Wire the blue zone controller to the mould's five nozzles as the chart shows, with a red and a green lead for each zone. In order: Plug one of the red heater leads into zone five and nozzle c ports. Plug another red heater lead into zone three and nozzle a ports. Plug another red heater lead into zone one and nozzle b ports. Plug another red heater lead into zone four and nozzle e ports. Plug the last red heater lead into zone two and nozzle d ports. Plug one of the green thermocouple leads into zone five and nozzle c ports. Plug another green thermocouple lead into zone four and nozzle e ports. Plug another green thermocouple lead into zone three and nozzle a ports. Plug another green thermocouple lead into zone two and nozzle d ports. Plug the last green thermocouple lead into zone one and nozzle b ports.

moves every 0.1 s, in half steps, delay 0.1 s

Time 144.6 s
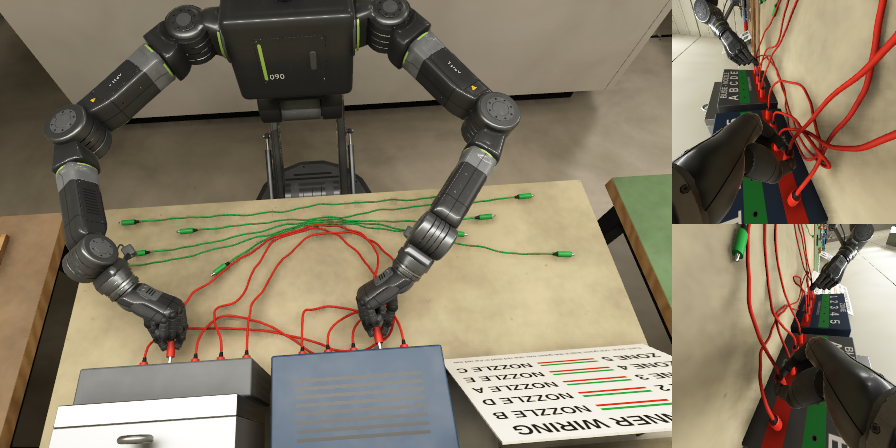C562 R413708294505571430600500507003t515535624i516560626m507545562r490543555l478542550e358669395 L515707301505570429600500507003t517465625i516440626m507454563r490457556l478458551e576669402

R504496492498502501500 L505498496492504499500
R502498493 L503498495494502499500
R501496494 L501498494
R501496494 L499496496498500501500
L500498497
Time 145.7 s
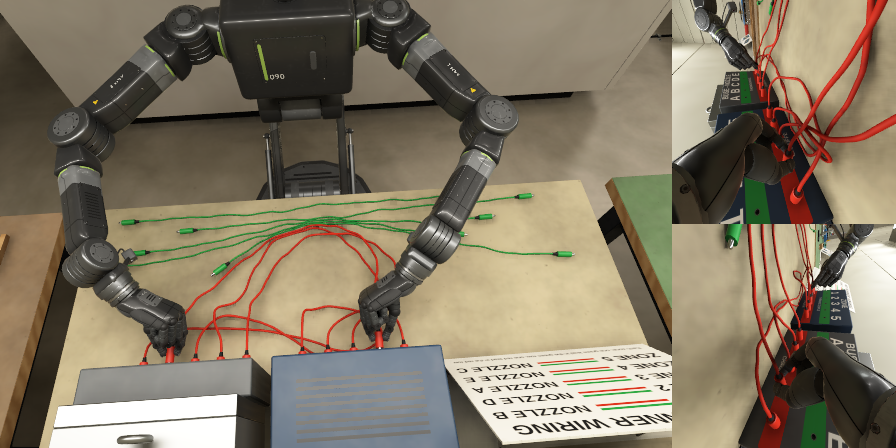C562 R413707291504571429600500506003t515535624i516560626m507545562r490543555l478542550e361669393 L516707298503566425600500505003t515465625i516440626m507454563r490457556l478458551e576671402

R501498494 L502498496
R502498493 L501498492
R501498492 L501502492
R500498490 L504500492
R497498490 L504500492
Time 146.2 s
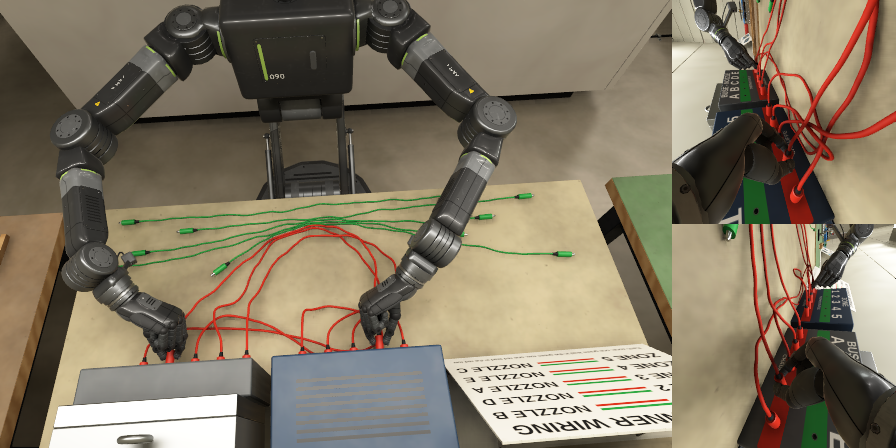C562 R413708289504571429600500506003t516535624i516560626m507545562r490543555l478542550e362669392 L516707297503566425600500505003t515465624i516440626m507454563r490457556l478458551e574671401

R499500486t503520493i503480493r500500501 L504498486t503479492i503521491
R500500482t503523491i504477491 L505498481t503475490i504525489
R501500479t504526489i505473488 L505498478t503472488i504528487
R501500479t503528487i502470485 L505500478t503469486i505531485
R501504476t501531485i499466481 L506498476t504466484i507534483
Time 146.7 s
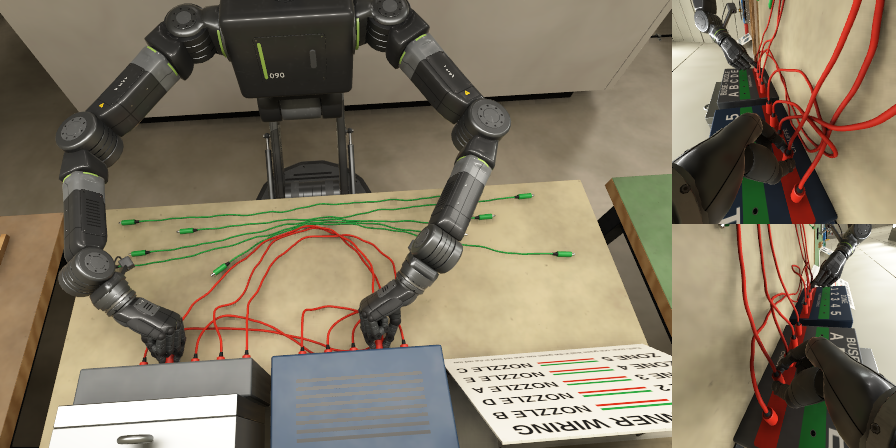C562 R413707286504571430600500506002t518537624i520561626m507545562r490543556l478542550e366669390 L516707294503566425600500504002t516464624i516440626m507454563r490457556l478458551e571672399

R500502472t503532484 L507500474t503465483i506535482
R500502472 L505500472i506535481
R499502477 L506500476
hold
R497502484
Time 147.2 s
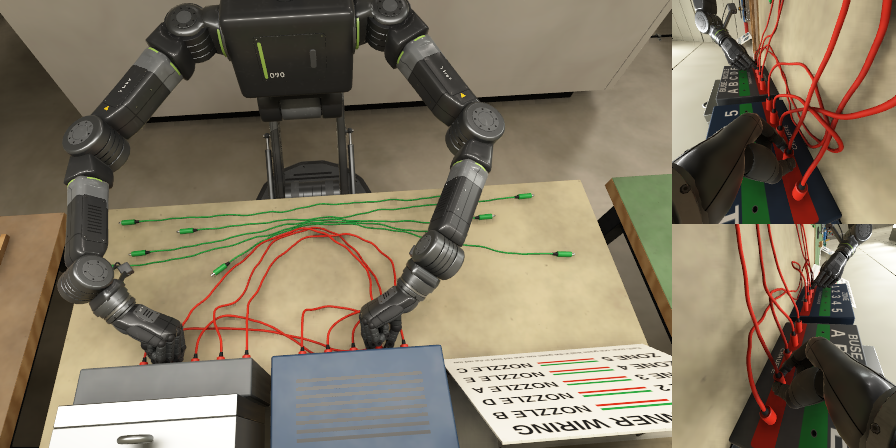C562 R414707284504571430600500506002t517536624i517560625m507545562r490543556l478542551e370670387 L516707291503566425600500504002t517464624i516440626m507454563r490457556l478458551e568672396

hold
hold
R499500493 L504498492
R500500500t501526489i503474488e486494509 L502498499t501474489i504528488
R501500502t500509497i501491497 L502496499t500491497i501510497
Rt501500500i500501500 Lt500501500i500499500
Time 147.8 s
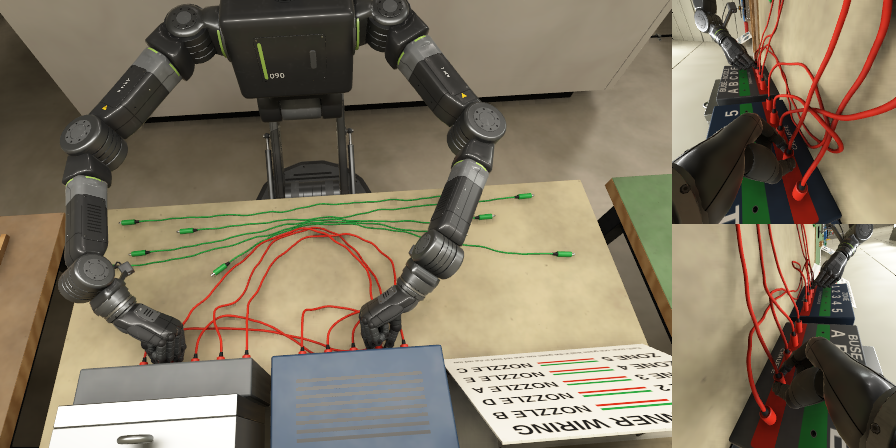C562 R414707284504571429600500506002t517536624i518560626m507545562r490543556l478542551e369669388 L516707291503566425600500504002t517464624i517440626m507454563r490457556l478458551e569672397

Rt501499500i499501500 Lt500501500i499499500
Rt500499500i499502500 Lt500501500i500498500
R501498502t500498500i499502500 Lt500502500
Rt500494500i500505500m500499502r500499501l500499501 Lt500507500i500496499m500500502r500501501l500501501
Rt498493500i499504500m500499505r500500503l501497503 Lt499507500i499494499m500502506r500500503
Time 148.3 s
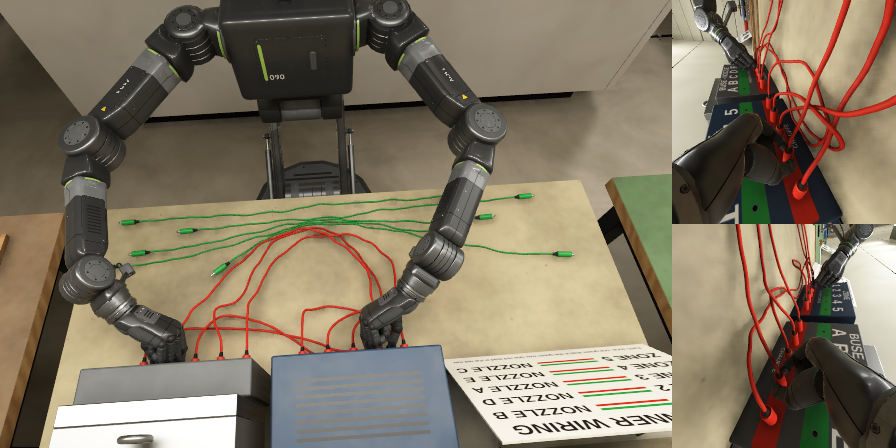C562 R414708283504571429600500506007t517532625i516563626m507545562r490543556l478542551e368669388 L517707290503566425600500505006t517467625i516436626m507454563r490457556l478458551e569672397

Rt498495500i499502500m499499506r500499504l500499504 Li499495499m499502507r500501504l501502505
Rt498498500m499500506r500497505l501498504 Lt499502500i499499500m499501508r500503505l501501504
R500496503t499500500r500498506l500499506 Li500502500m500500502r500502506l501501506
R499492508m500501503 L499494508t499500500i500502500m500500502
R500488516500502500500m500500502r500501503 L501488517500498500500m500500502l500501504
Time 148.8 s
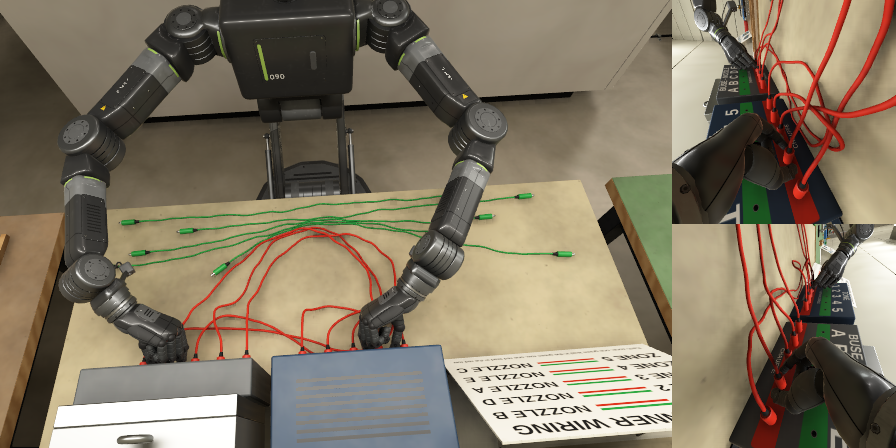C562 R414707284504571429600500506014t515527625i516567626m506544570r490540563l479539557e368669388 L517707291503566425600500505014t516473625i515433625m506456571r490460563l479460557e569672397

R500480528500504500500m500500502r500500502 L504478530500494500500r500500502l500500502
R503472539500508500500t500501500i500499500m500500502 L512472542497488500500t500499500i500502500m500500503e543468527
R504470549499512498500m500500502 L526470556494482499500t500494499i500504499m500500501
R511472554499516498500 L542470566493476501500t500499500i500501500m500500501
R513478554497518500500 L559478568491470502500
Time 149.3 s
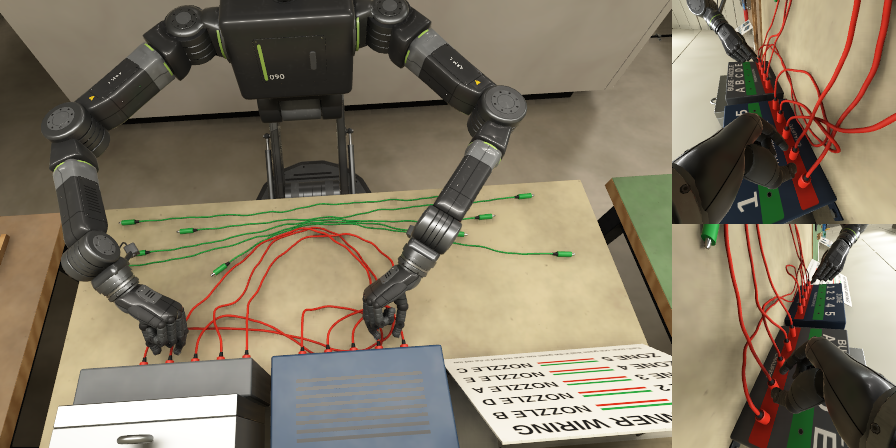C562 R414702292499570429600500498013t515528625i516566626m506544573r490540566l478539559e359665394 L520701300511564424599500515009t515470624i516435625m506457574r490460566l478461560e578666403

R519482552497520500500m500499501e469464526 L574484564488466502500
R521490550499522498500 L587492555490462500500
R521492550500522497500 L595494549492462499500
R519494552502524499500 L598496543494462499500
R519496552500524500500 L598498540494462499500
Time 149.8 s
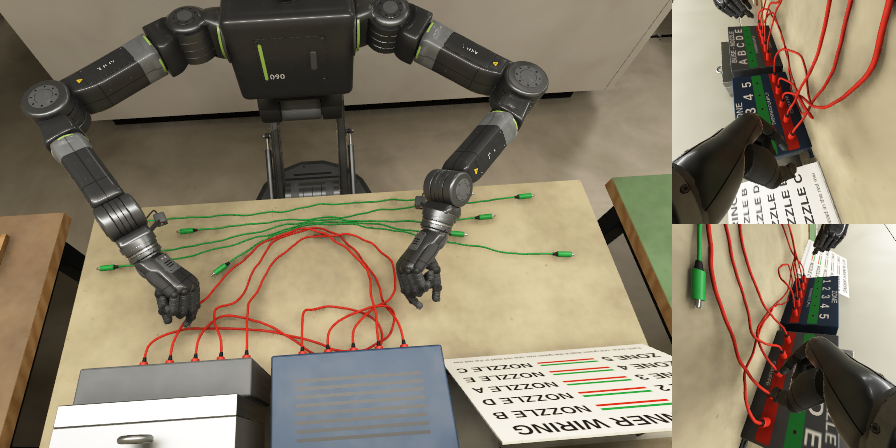C562 R418699305486569429598499480012t515528625i516566626m506543574r490540566l478539559e351658401 L542698315535558426590503544011t515472625i516434625m506457574r490460566l478461560e593666421

R521496550500524500500 L602500538497462500500
R520498549502524499500 L600500536500462500500
R521498547503524497500 L600498536503462503500
R521500547503524497500 L600498536504462505500
R520500549504522499500 L599500538507462505500
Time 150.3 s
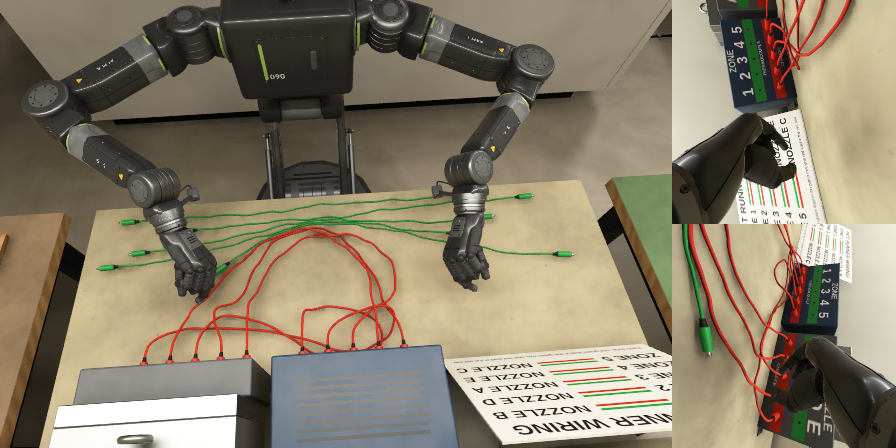C562 R423699318472570435592499460012t515528625i516566626m506543574r490540566l478539559e350660403 L569699325556558441570504571011t515472625i516434625m506457574r490460566l478461560e600667435

R520500549504522499500 L602498538507462505500
R520502549506524498500e511500485 L602500538508462509500
R520504549506524498500 L602500538509464511500
R518504547505524496500 L602500538509464514500
R517508546506522495500 L600504539508464516500
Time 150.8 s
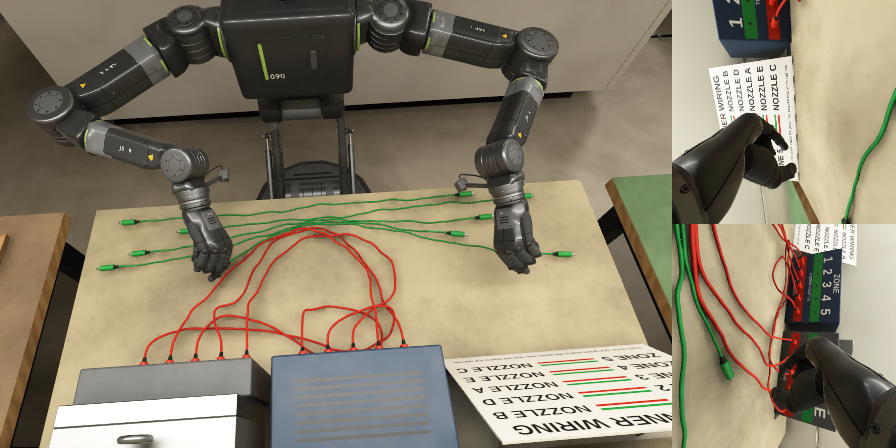C562 R428700331460574446580499440012t515528625i516566626m506543574r490540566l478539559e354662399 L599700337567567469540503592011t515472625i516434625m506457574r490460566l478461560e604663446

R516512544507522496500 L593508540508462516500
R514516543507522496500 L586514541508464516500
R512518534506520498500 L568518535507468515500
R509520524505516496500 L551520528505474512500
R504518515503512497500 L527518517504482507500e500496500
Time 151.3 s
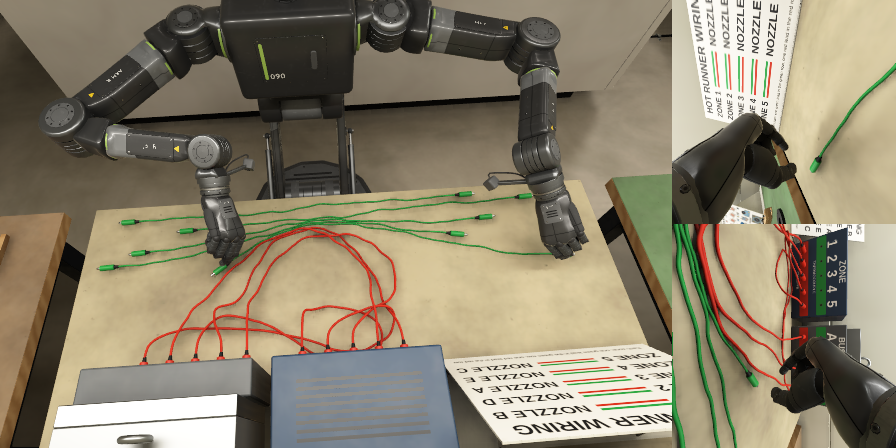C562 R431704341454578456569500428012t515528625i516566626m506543574r490540566l478539559e358664395 L618704346563577491513501599011t515472625i516434625m506457574r490460566l478461560e605662451

R501514507502508499500 L512512508503488503500e499496493
R497506503 L501504502500494500500
R497502503
hold
hold
hold
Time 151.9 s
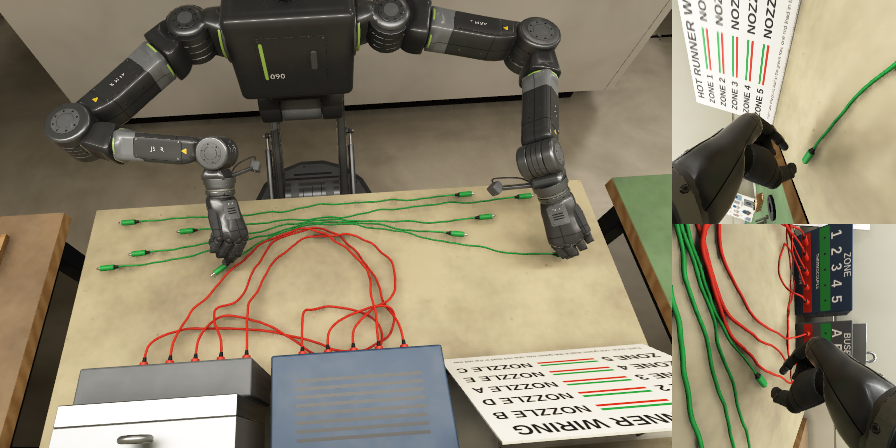C562 R432707342453579459566500425012t515528625i516566626m506543574r490540566l478539559e360666393 L621707347561579497505500600011t515472625i516434625m506457574r490460566l478461560e605661450

hold
L496496501
R496500501 L494496499
hold
hold
L497496503
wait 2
R498502501498500504500t500503499i500496499 L498500501499500496500
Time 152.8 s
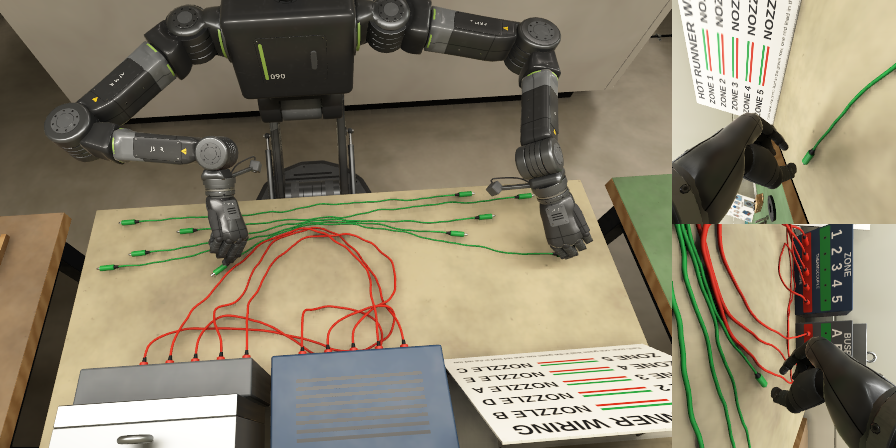C562 R432707342453579459566500425012t515528625i516566626m506543574r490540566l478539559e360666393 L620707347562579497505500600011t515472625i516434625m506457574r490460566l478461560e605661450

R497508500492500509500t500508498i500491498m500500498r500500499l501500499 L500508503498498488500
R494518499487500516500t500503499i500497499m500501500r499500500l501500500 L500518503501498479500
R494526499481500521500t500506499i500494499m500500499r500500499l500500499 L498524501499498470500
R494530499478500523500t499497501i499504501m500500501r500500501l500500501e524516485 L498528501499496467500
R496532498478500523500 L498530504499496467500
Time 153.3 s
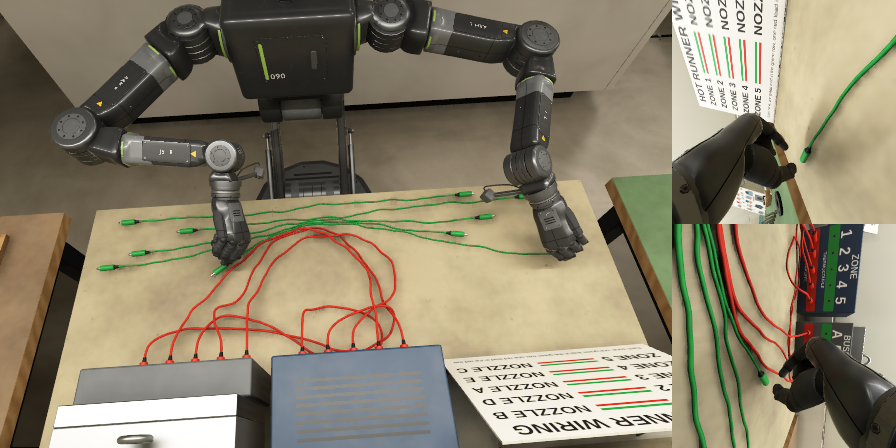C562 R431710341446570453566501424004t515533623i516560624m506544573r490540565l479539559e363669392 L621710347572570497504500600011t515472625i516434625m506457574r490460566l478461560e604663449

R494528499483500520500 L498528501500498474500
R493528504490500513500 L498526501499500483500
R494522505t500499500i500501500 L498518501498500491500
R494514505498500501500 L498512504
R497510505 L498508504
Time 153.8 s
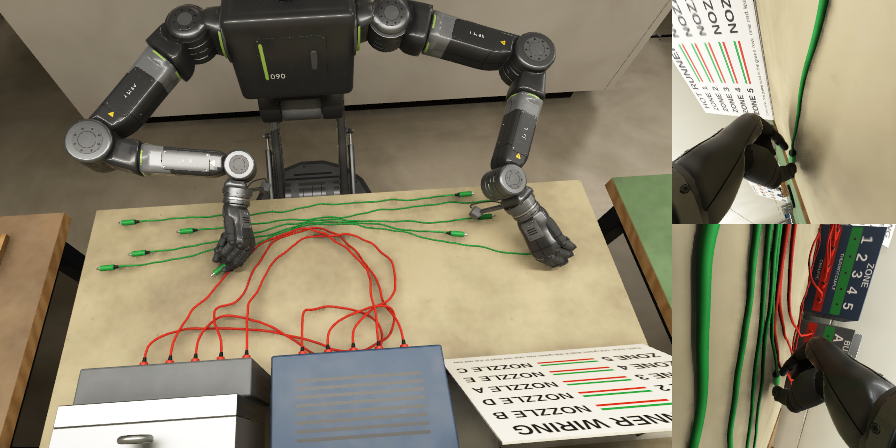C562 R429717341437555446565501424008t515530624i515563625m506544574r490540566l479539560e367673390 L622717347584555498502500600011t515472625i516434625m506457574r490460566l478461560e603667445

R497506503 L498504501
hold
hold
hold
R498502501t500504500i500496500 L498500501t501495500i500504500
R498504501 Lt500495500
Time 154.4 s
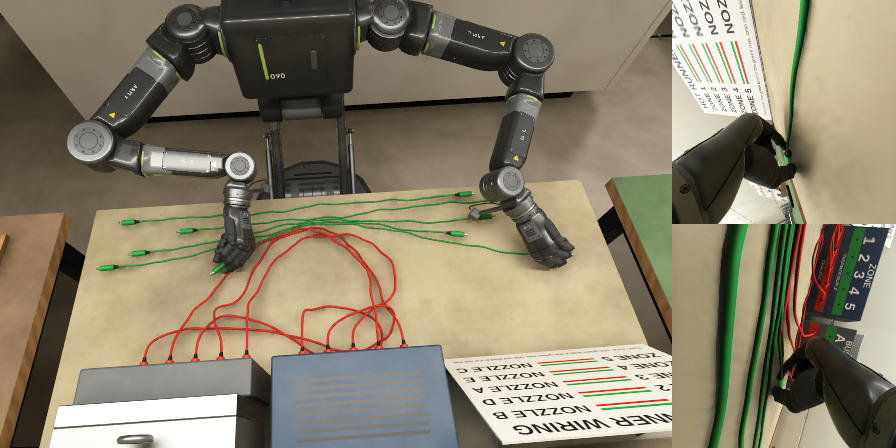C562 R429718341437555445565500424009t515530624i515563625m506544574r490540566l479539560e367674390 L622718348584555498502500600011t515472625i516434625m506457574r490460566l478461560e603668445

R497506503t500504500i500495500 Lt500494500i500505500
Rt500504500i501494500 Lt500494500i500505500
Ri501493499 Lt501495500i501506500
R496506501t500504500i501492499 Lt501494500i501507500
Rt501500500i501494499 Lt501498500
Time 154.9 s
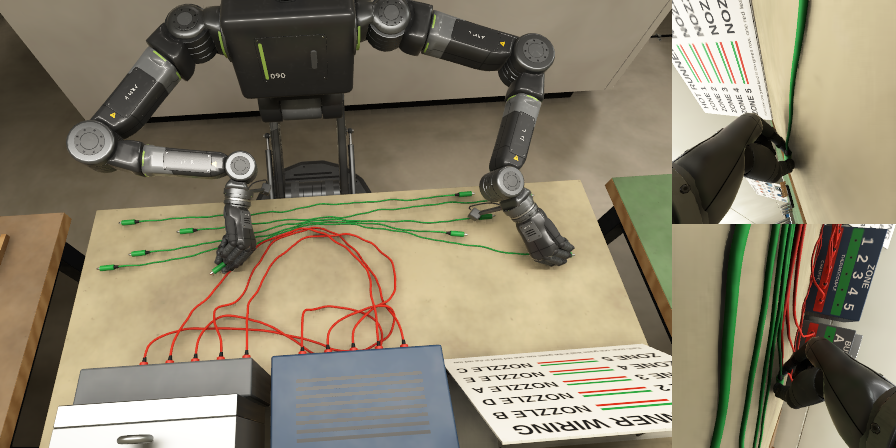C562 R430718341437554445566500425002t515535624i515561627m506543574r490540566l479539560e367674390 L622718348584555498502501600002t514464625i515438626m506457574r490460566l478461560e603668445

Rt501510497i502485495m500500499r500500498l500500499 L498502501t501490496i502512496m500500499r500500499l500500499
Rt502520492i504475490m500500497r500500497l501500497 Lt503481492i504520491m500500497r500500497l501500497
Rt503526489i506469486 Lt503474488i505527487
R495508504503500500500m500500497r500500497l501501497 Lm500500497r500500497
Rm500500497r500500497l501500497 L497502503t503476490m500500497r500500497l501500498
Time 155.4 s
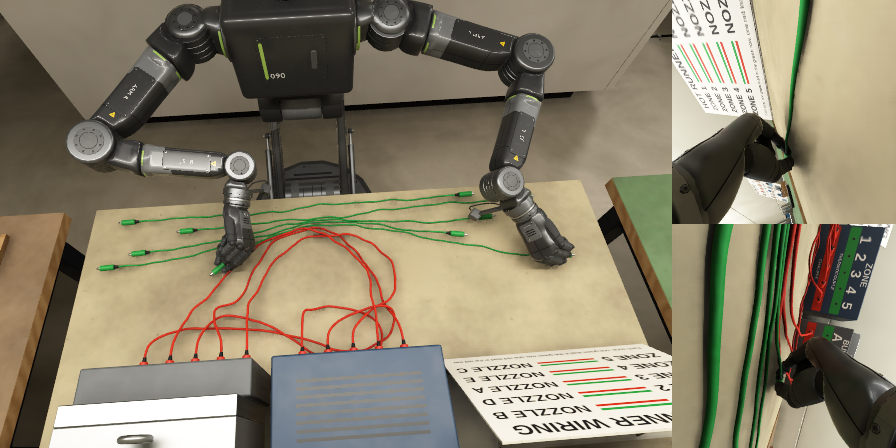C562 R429718341437554445566499424000t513538623i518559627m506544571r490540563l479539557e367674390 L622718347584554497502501600000t515461624i516440626m506457572r490460563l479461557e603668445

Rm500500497 Lt503477490m500500497l501500498
Rm500500497r500500497l500500498 Lm500500497r500500497l500500498
R497500503 L496496501m500500497l500500498
R497492503503498500500m500500497r500501497l500500498 L493488501503502500500m500500497r500499497l500500498
R499478498503496497500 L482472497501506502500
